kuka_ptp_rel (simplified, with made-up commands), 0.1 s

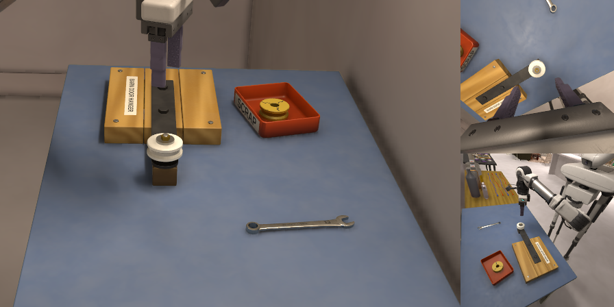R joints -31 110 65 108 63 106 134, 605 -191 201, 0 0 -100, -63 -78 0, 70. Torso joints 544. Base. Camera 190 -1199 679, 41 77 -50, 90 -44 7

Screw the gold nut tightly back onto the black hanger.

END
